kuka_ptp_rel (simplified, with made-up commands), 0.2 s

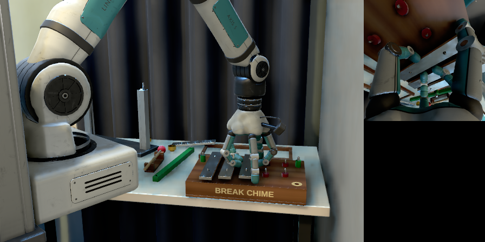R joints 5 32 109 2 40 -130, 559 -39 54, -1 2 -100, -54 84 3, 35, tips 0 -27 133, 90 -29 145, 16 19 133, -15 19 133, -91 -29 145. Torso joints 628. Base. Camera -286 -704 448, 66 71 -25, 73 -69 -2

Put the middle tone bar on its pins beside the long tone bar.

GRIP(38.7)
